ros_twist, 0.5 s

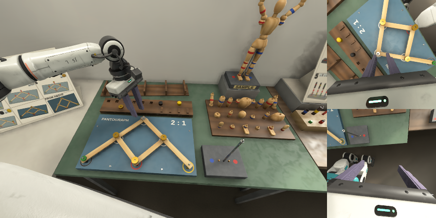R 280 -342 300, 0 0 -100, 0 -100 0, 128. L 468 229 119, -5 -19 -98, -97 25 0, 35. Base. Head 16 50. Camera 144 21 564, 62 18 -76, 28 -96 0

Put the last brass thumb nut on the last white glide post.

right_twist: {linear: {x: 0.000, y: 0.000, z: 0.000}, angular: {x: 0.00, y: 0.00, z: 0.00}}
right_gripper: {position: 0.128}
left_twist: {linear: {x: 0.092, y: 0.186, z: -0.034}, angular: {x: -0.25, y: 0.04, z: 0.47}}
left_gripper: {position: 0.035}
cmd_vel: {linear: {x: 0.000, y: 0.000}, angular: {z: 0.000}}
head: {pan: 0.00, tilt: 0.00}
